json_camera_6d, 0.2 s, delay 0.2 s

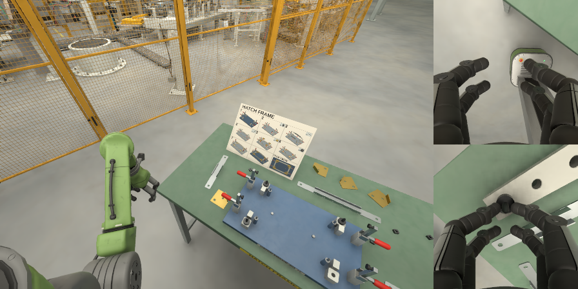R 723 586 500, 0 71 70, -45 -63 63, 13, tips 19 -14 147, 18 15 146, -18 14 147, -18 -15 146. L -272 186 662, 0 71 70, 100 4 -5, 46, tips 18 31 147, 18 -31 147, -18 -31 147, -18 31 147. Base. Camera 1678, 0 -71 -70
{"right": {"position": [0.723, 0.586, 0.500], "rotation": [-0.892, 0.318, -0.322, -0.452, -0.628, 0.634], "gripper": 0.013, "thumb": [0.019, -0.014, 0.147], "index": [0.018, 0.015, 0.146], "middle": [-0.018, 0.014, 0.147], "ring": [-0.018, -0.015, 0.146]}, "left": {"position": [-0.272, 0.186, 0.662], "rotation": [0.064, -0.699, 0.712, 0.998, 0.045, -0.045], "gripper": 0.046, "thumb": [0.018, 0.031, 0.147], "index": [0.018, -0.031, 0.147], "middle": [-0.018, -0.031, 0.147], "ring": [-0.018, 0.031, 0.147]}, "base": [0.000, 0.000, 0.000]}

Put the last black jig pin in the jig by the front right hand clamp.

{"right": {"position": [0.723, 0.586, 0.500], "rotation": [-0.892, 0.318, -0.322, -0.452, -0.628, 0.633], "gripper": 0.006, "thumb": [0.019, -0.012, 0.147], "index": [0.018, 0.013, 0.146], "middle": [-0.018, 0.006, 0.147], "ring": [-0.018, -0.008, 0.146]}, "left": {"position": [-0.272, 0.186, 0.662], "rotation": [0.064, -0.700, 0.712, 0.998, 0.044, -0.046], "gripper": 0.046, "thumb": [0.018, 0.031, 0.147], "index": [0.018, -0.031, 0.147], "middle": [-0.018, -0.031, 0.147], "ring": [-0.018, 0.031, 0.147]}, "base": [0.000, 0.000, 0.000]}
